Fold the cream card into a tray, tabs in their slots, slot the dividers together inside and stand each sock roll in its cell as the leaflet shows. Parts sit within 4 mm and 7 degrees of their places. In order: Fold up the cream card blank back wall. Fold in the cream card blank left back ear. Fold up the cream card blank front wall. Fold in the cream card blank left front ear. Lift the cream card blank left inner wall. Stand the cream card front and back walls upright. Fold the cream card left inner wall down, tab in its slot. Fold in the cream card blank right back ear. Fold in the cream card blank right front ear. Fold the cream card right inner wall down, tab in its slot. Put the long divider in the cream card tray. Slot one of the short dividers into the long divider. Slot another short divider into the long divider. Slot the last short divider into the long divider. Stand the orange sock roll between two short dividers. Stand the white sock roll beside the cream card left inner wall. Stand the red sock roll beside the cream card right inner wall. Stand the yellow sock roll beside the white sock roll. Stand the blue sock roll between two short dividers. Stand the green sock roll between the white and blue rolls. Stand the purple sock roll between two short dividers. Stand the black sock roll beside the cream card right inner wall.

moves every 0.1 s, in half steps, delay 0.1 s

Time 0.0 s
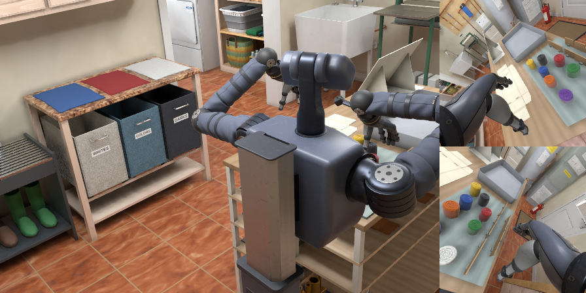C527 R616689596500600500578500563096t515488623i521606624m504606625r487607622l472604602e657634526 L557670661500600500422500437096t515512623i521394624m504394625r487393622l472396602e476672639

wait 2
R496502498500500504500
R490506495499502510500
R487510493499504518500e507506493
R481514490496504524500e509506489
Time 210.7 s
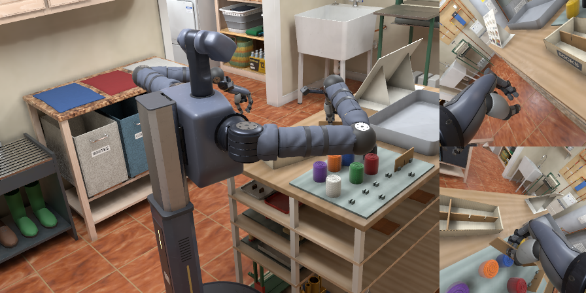C527 R592695666503600503527497596000t515539624i523553625m507553625r490542556l478541551e592662561 L514711750507600501410507458015t515468625i524439626m506438626r490460566l478461559e410654726

R447500556502538500500
R447504556502540500500
R447510556502540500500
R447516556502540498500e475492586
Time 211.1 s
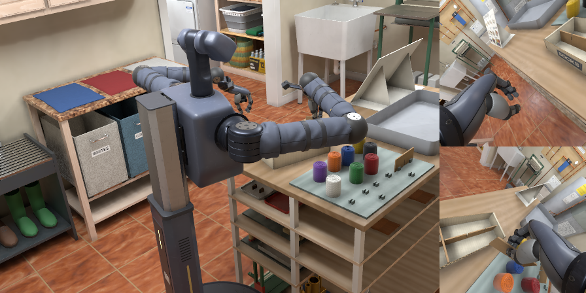C527 R581696678503600503553495585000t515539624i523553625m507553625r490542556l478541551e591660576 L514711750507600501410507458015t515468625i524439626m506438626r490460566l478461559e410654726

R447522556502538498500
R447528556500538500500
R447534554500538500500
R449538554502538498500
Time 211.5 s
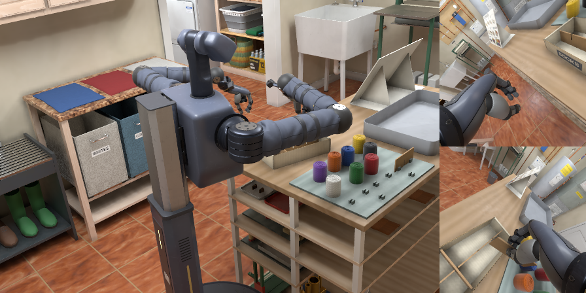C527 R569702691505600503577495564000t515539624i523553625m507553625r490542556l478541551e581661600 L514711750507600501410507458015t515468625i524439626m506438626r490460566l478461559e410654726

R452540552502538498500
R456534545502532500500
R467526533502524500500t500512495i499495498m499493496r500501500l500501500
R480516518500514500500
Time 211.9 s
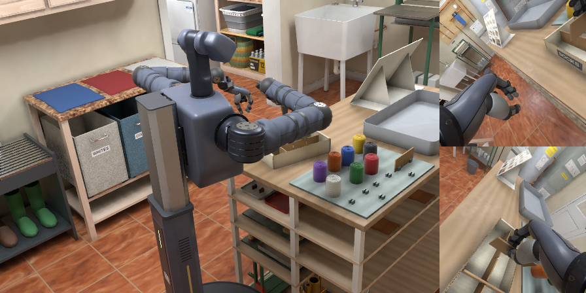C527 R560709701506600503590494544000t515539624i523553625m507553625r490542556l478541551e570666615 L514711750507600501410507458015t515468625i524439626m506438626r490460566l478461559e410654726

R493506507500506498500
hold
hold
hold
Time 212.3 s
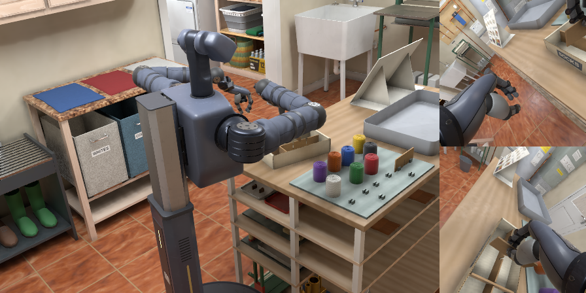C527 R559710702507600503591493541000t515538623i523553625m507552625r490543556l478542551e568666617 L514711750507600501410507458015t515468625i524439626m506438626r490460566l478461559e410654726

R500512496500494502500e506498495
R500524494500490502500
R502526494500492502500
R500522496
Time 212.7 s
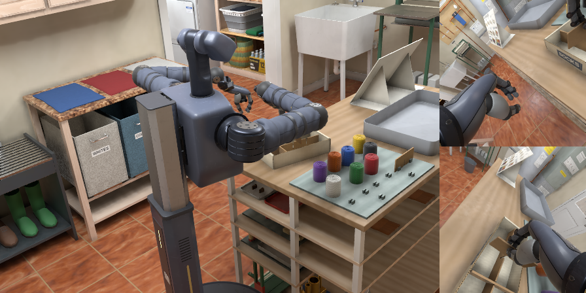C527 R559713702506600503589494545000t515538623i523553625m507552625r490543556l478542551e569666616 L514711750507600501410507458015t515468625i524439626m506438626r490460566l478461559e410654726

R500520500
R498520500
R500512500
hold
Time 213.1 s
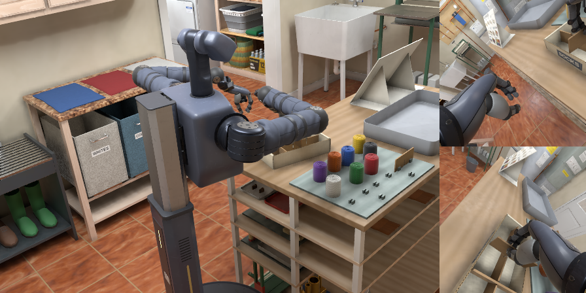C527 R559718701505600503589494546000t515538623i523553625m507552625r490543556l478542551e569669615 L514711750507600501410507458015t515468625i524439626m506438626r490460566l478461559e410654726

hold
hold
R498512500500498498500
R498526502
R498528502
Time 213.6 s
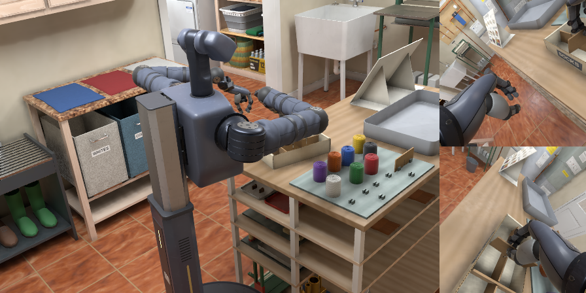C527 R559718702506600503588494546000t515538623i523553625m507552625r490543556l478542551e569670615 L514711750507600501410507458015t515468625i524439626m506438626r490460566l478461559e410654726

R498522500
R500520498
R500518498
R500522500
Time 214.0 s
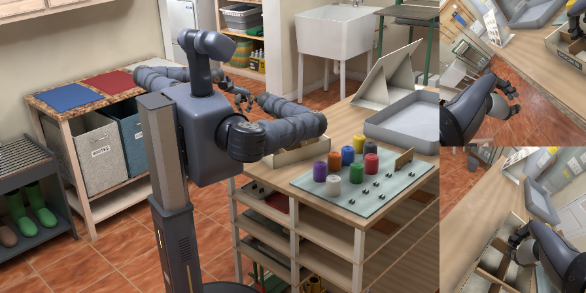C527 R559724702506600503588494547000t515538623i523553625m507552625r490543556l478542551e568673615 L514711750507600501410507458015t515468625i524439626m506438626r490460566l478461559e410654726

R500526500
R500526500e494528496
R500522500e492530497
R500514498
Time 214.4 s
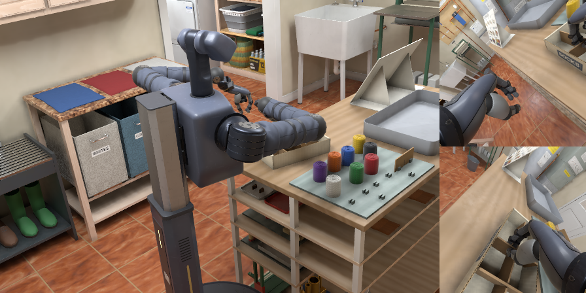C527 R559730702506600503588494547000t515539623i523553625m507552625r490543556l478542551e567678614 L514711750507600501410507458015t515468625i524439626m506438626r490460566l478461559e410654726

hold
hold
R500500500
Rt500509497i499496499m499495498 Lt500503500i500497500m500498500
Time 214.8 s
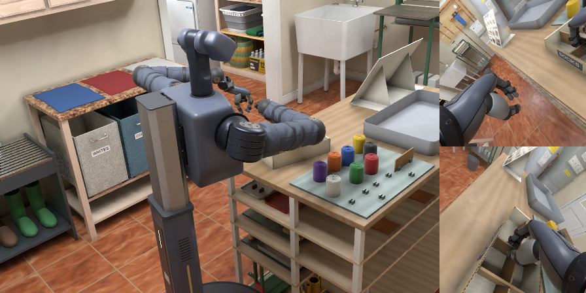C527 R559731702506600503588494547000t515539623i523553625m507552625r490543556l478542551e567679614 L514711750507600501410507458015t515468625i524439626m506438626r490460566l478461559e410654726

Rt500503499i500499499m500498499 Lt500511500i500489500m500489500
Rt500499500i500501500m500501500 Lt500519500i500481500m500481500
Rt500498500i500502500m500502500 Lt500523499i500477499m500477499
Rt500497500i500503500m500503500
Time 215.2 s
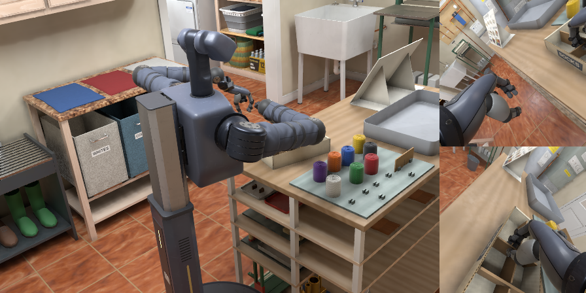C527 R559731702506600503588494547001t515537624i524554625m507553625r490543556l478542551e567679614 L514711750507600501410507458034t515478625i524429626m506428626r490460566l478461559e410654726

Rt500496500i500504500m500504500
Rt500495500i500505500m500507500r500498503l501498502 Li500497500m500497500
Rt500498500i500505500r500497504l500499503 Lt500501500
Rt500499501r500498506l501498505
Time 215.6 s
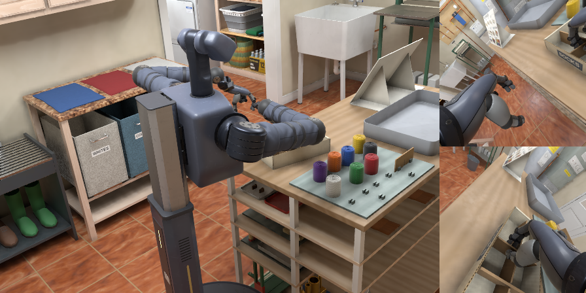C527 R559731702506600503588494547010t515533624i524558625m506558625r490543557l478542551e567679614 L514711750507600501410507458067t515494624i524412625m506412625r490460566l478461559e410654726

Rl500499503
R500496500l501498503 L502498496
R500476500r500500502l501499503 L518486479500506500500
R502452498r500500502 L535474459500512500500
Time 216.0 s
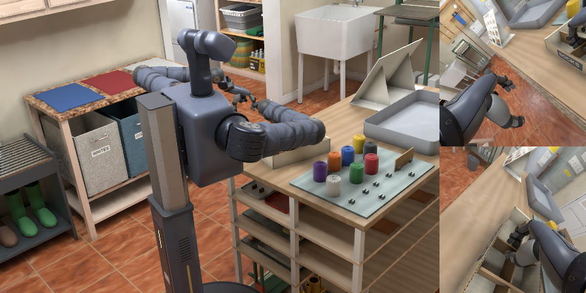C527 R559730702506600503588494547014t515532625i524562625m506562625r490541562l478539556e567679614 L514711750507600501410507458068t515495624i524412625m506412625r490460566l478461559e410654727

R513432491500504500500r500500502l500500502 L551462442500518500500
R530420482502512500500r500500502 L562456431500520502500
R553426468504520500500e534450477 L568456425502522502500
R574438456504528500500e541442467 L569462421500524502500
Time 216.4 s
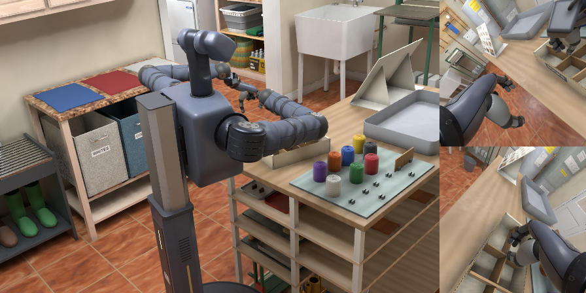C527 R562717700506600503590493543014t515532625i524562625m506562625r490540565l479539559e570673613 L524704739506600501405506468068t515495624i524412625m506412625r490460566l478461559e417655731

R586450449504534500500e541440459 L571470419500524502500
R588456449506536500500e535450461 L571478417500524502500e588504531
R593466447506536500500e534470457 L573484418500526502500e592500524
R595474446506536502500e530486456 L573490418500526502500e597500520
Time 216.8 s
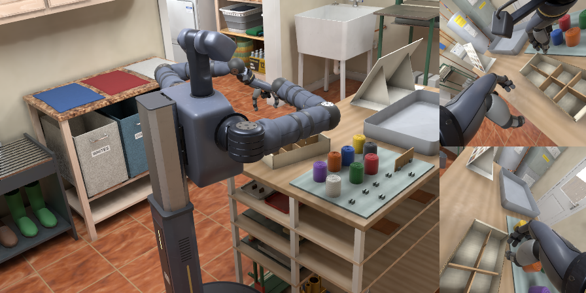C527 R579706690507600506597492521014t515532625i524562625m506562625r490540566l479539559e578661605 L539698722505600500401505485068t515495624i524412625m506412625r490460566l478461559e434657737

R595484444506538502500e526496458 L573496418500524500500
R595492444506538500500e521500462 L573498418500524500500
R595498444506538500500e519504463 L573500416500526502500
R595500444506538500500e517504465 L573500416502526502500
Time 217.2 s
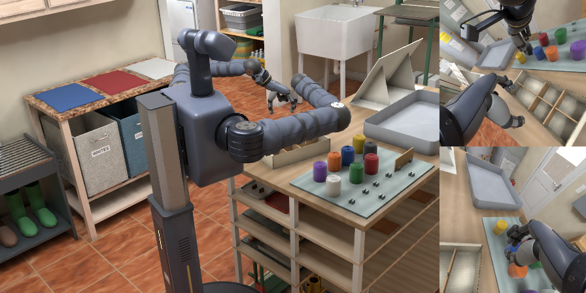C527 R599702678508599509600493493014t515532625i524562625m506562625r490540566l479539559e584660596 L554696704504600499400504504068t515495624i524412625m506412625r490460566l478461559e456657740

R595502444506538500500e515504467 L573504418502524500500
R597502444508538499500e513502469 L573504418500524500500
R595506444508538499500e510506477 L571510417500524500500
R595510444506538500500e506506480 L571514417500524500500
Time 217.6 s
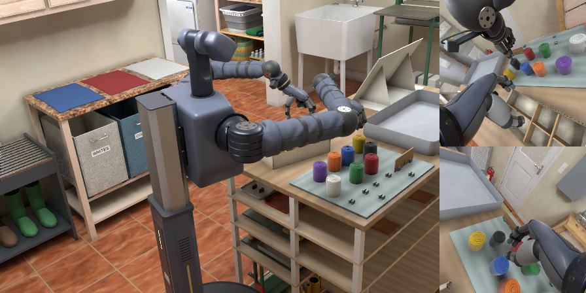C527 R619702666510599511594494466014t515532625i524562625m506562625r490540566l479539559e587660589 L569697686502600500403502523068t515495624i524412625m506412625r490460566l478461559e479658737

R595518446506538500500e503508490 L571522419500524502500
R593524447506538500500e500506498 L571524421500524502500
R586530449506536500500 L566530423500524500500
R582530453506532498500 L562530429500522500500
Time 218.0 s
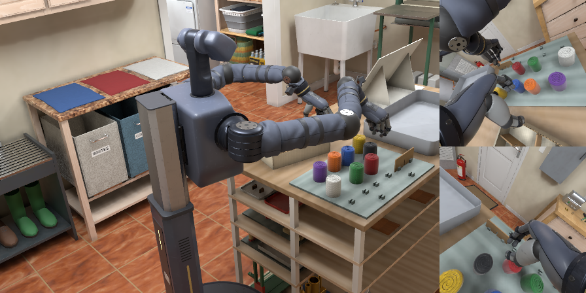C527 R639706654512598513580497441014t515532625i524562625m506562625r490540566l479539559e588662586 L584701669500600500408500540068t515495624i524412625m506412625r490460566l478461559e499660728

R565526461504526498500 L549524444500516500500
R544520472502518500500 L533518461500512498500
R521508486502510500500 L516510479
L504502494
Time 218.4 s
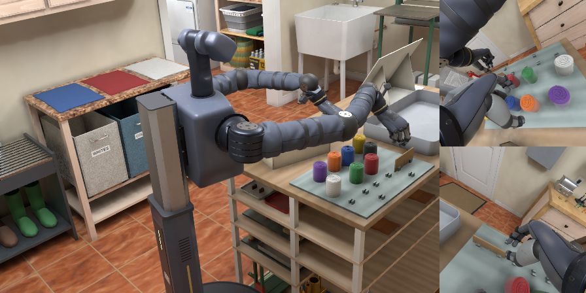C527 R654712646514598513567500426014t515532625i524562625m506562625r490540566l479539559e586664589 L595706656499600500414499551068t515495624i524412625m506412625r490460566l478461559e512663718

R500498500500500498500
hold
R500504500i500499501m500499500 L500504500
R500522500 L500528500
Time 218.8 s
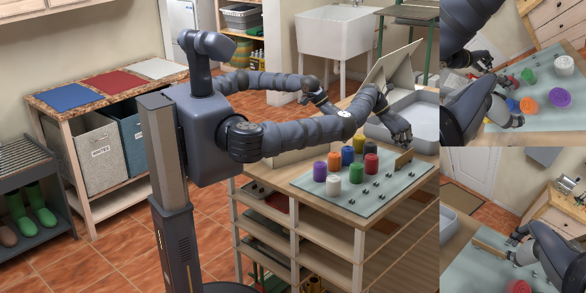C527 R655712645515598514566500425014t515532625i524562625m506562625r490540566l479539559e586664590 L596707655500600500415500552068t515495624i524412625m506412625r490460566l478461559e513664717

R498542500i500499500 L498552500e496522500
R498552500 L498560500e496522500
R500548498500500498500 L500554500
R500540498 L500550500
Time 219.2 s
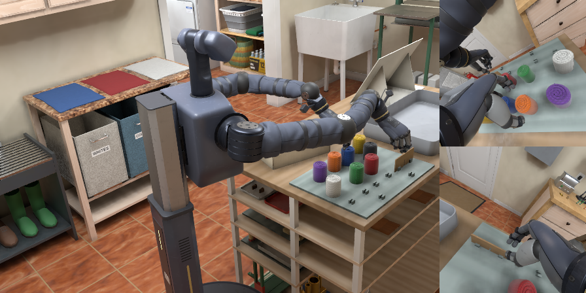C527 R654719645515598514566500425013t515532625i524561625m506561625r490540566l479539559e586668590 L596715655500600500415500552068t515495624i524412625m506412625r490460566l478461559e512667717

R500534498 L500542500
R498532500 L500526500
R498530502
R500518502
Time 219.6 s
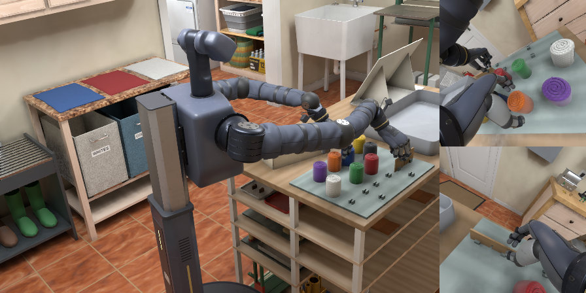C527 R655727645516598514566500425013t515532625i524561625m506561625r490540566l479539559e585672590 L596724655500600500415500552068t515495624i524412625m506412625r490460566l478461559e512672717

hold
hold
hold
Rt500506500i500495500m500495500 Lt500494500i500505500m500505500
hold
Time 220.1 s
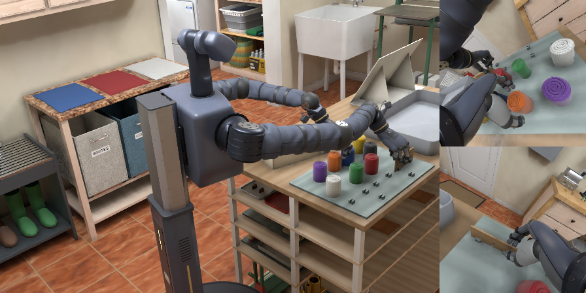C527 R655730645516598514566499425013t515532625i524561625m506561625r490540566l479539559e584673591 L596724655500600500415500552068t515494624i524412625m506412625r490460566l478461559e512672717

Rt500506500i500495500m500495500 Lt500494500i500505500m500505500
Rt500506500i500495500m500494500 Lt500495500i500505500m500505500
Rt500506500i500495500m500495500 Lt500496500i500505500m500505500
Rt500504499i500498499m500498499 Lt500496500i500505500m500505500
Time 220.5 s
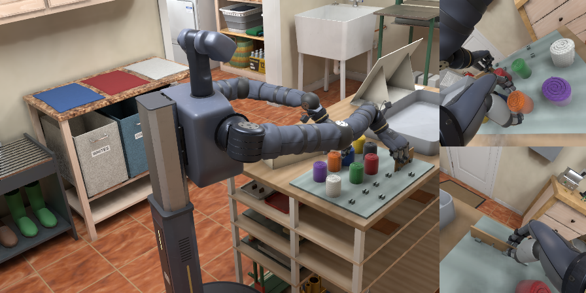C527 R655729645516598514566499425001t515538625i524555626m507555626r490540566l479539559e584673591 L596724655500600500415500552054t515487624i524419625m506418625r490460566l478461559e512672717

Rt501509496i499497498m499497497r500500499l500501499 Lt500496500i500505500m500505500
Rt502515494i498495497m499495496r500500497l501501498 Lt500496500i500501500m500505500
Rt502516493i498493497m499493496l501501497 Lt500499500i500501500m500501500
Rt502514495r500500497 L498500500t501493499i500503499m500502499r500500499l500500499
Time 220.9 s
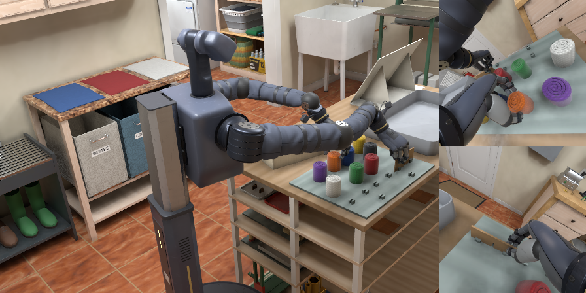C527 R655730645516598514566500425000t515540624i524555625m506555625r490540564l479539558e584673591 L596724655500600500414500552049t515486624i524422625m506423625r490460566l478461559e512672717

Rr500500497l500500498 Lt501487498i499506499m500504498r500500497l501500497
Rl500500498 Lt501485498i499507499m500506498
R500486500r500500497l500500498 L500486500i499508499m500507499r500500497
R500464500 L500460500r500500497l501499497
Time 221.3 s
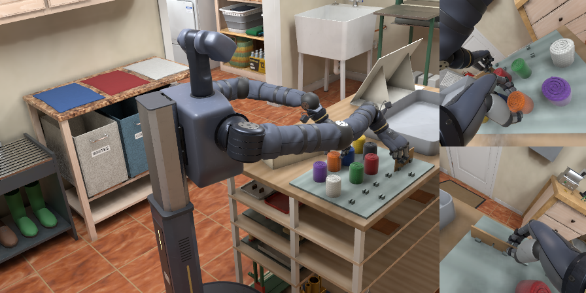C527 R655729645516598514566499425000t515540624i524554625m506554625r490540560l479540554e584673591 L596723655500600500415500552046t515484624i523422625m506423625r490460563l479461557e512672717

R500438498r500501497l500501498 L500430500
R498416500e511454487 L498406502t500486498r500500497
R487404507500496500500 L498406524500498500500r500500497l500500498
R470404518500486500500r499501498l500501498 L495426558500494500500
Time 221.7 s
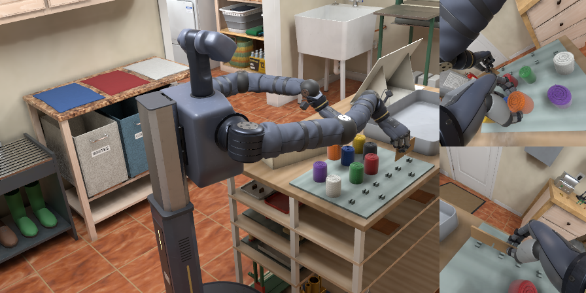C527 R654715645516598514567499425000t515540624i524554625m506554625r491541558l479541553e586667589 L596708656501600500414501552046t515484624i524422625m506423625r491460560l479460554e512666718

R449418532498476500500 L491456590500490502500e463476533
R434438543498468498500 L489480605500488502500t501486498r499499498l500499498e451488538
R426456548500464498500 L491496612500488500500e449496536
R424470548500462498500 L491500614500488500500
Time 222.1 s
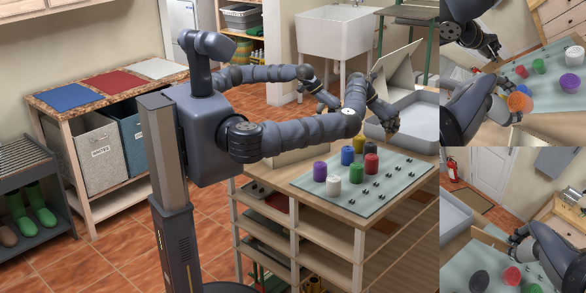C527 R643699653515598516579498439000t515540624i524554625m506554625r490542556l478542551e588660585 L594700675500600500411500545046t515484624i524422625m506423625r490460558l479460552e505660724

R422480548500460498500 L489500611500488500500r500499499l500499499
R424486550500462500500e500494496 L491500612500488500500
R424492550498462500500e500490504 L491500612500488500500
R424496550498462498500 L489500611500488500500r500498499e471498516
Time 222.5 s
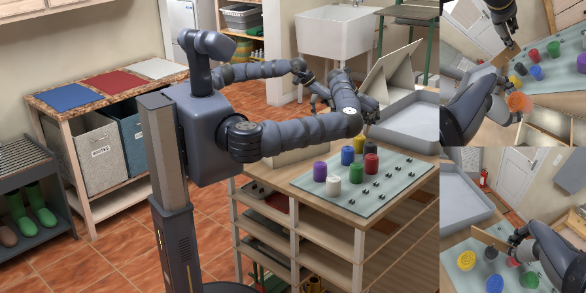C527 R627695663511597520593497464000t515540624i524554625m506554625r490542556l478542551e589659583 L592700699500600500407500537046t515484624i524422625m506423625r490459556l478458551e495661730

R424500550500462498500 L489500611500488500500
R424498550500462498500 L491498612502488500500
R422508548500460500500 L490502603502488500500
R424512548500460500500 L493498592500490500500
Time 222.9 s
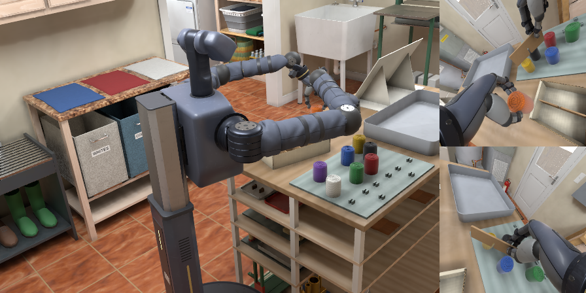C527 R610695674507597521599495492000t515540624i524554625m506554625r490542556l478542551e588657585 L590701723500600500404500529046t515484624i524422625m506423625r490457556l478458551e490661733

R424520550500462498500 L494500570500492500500
R424528550500462498500 L496500544502494500500
R424540548500462498500 L498498524
R426550546500464498500e488522523 L499498510
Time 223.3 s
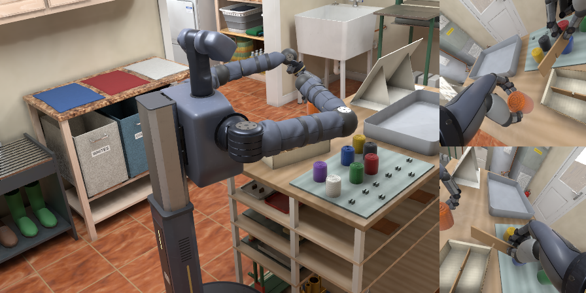C527 R592702686501598522597493523000t515540624i524554625m506554625r490542556l478542551e586662591 L589701737500600500403500524046t515484624i524422625m506423625r490457556l478458551e489662733

R436548541500468498500t501514495r500501500 L500498500500500500500
R451538530500476500500
R470524518500486500500 L500498500
R489510507502494500500
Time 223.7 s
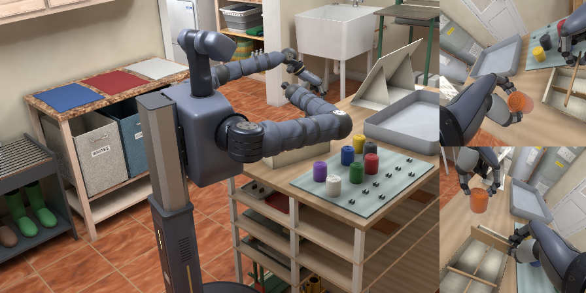C527 R581709693498598522591493540000t515540624i524554625m506554625r490542556l478542551e584665594 L589700737500600500403500524046t515484624i524422625m506423625r490457556l478458551e489662733

hold
hold
R500498500
R498506500500500502500
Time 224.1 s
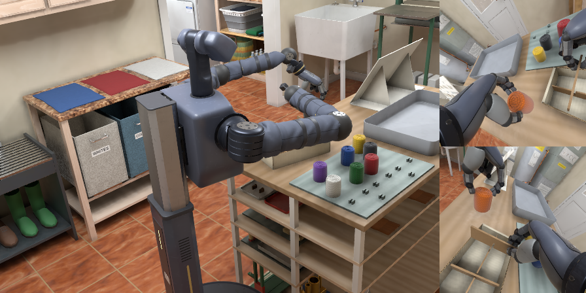C527 R581710694498597522591492541000t515540624i524554625m506554625r490543556l478542551e584666595 L589700737500600500403500524046t515484624i524422625m506423625r490457556l478458551e489662733

R498520500500500506500
R498528500499500508500
R500524500
R500520500
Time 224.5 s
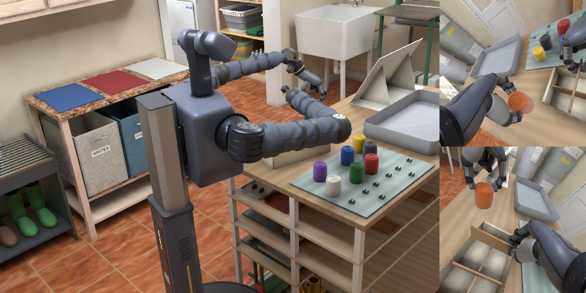C527 R580714694494597522591496541000t515540624i524554625m506554625r490543556l478542551e583669595 L589700737500600500403500524046t515484624i524422625m506423625r490457556l478458551e489662733

R500518500
R500514500
hold
hold
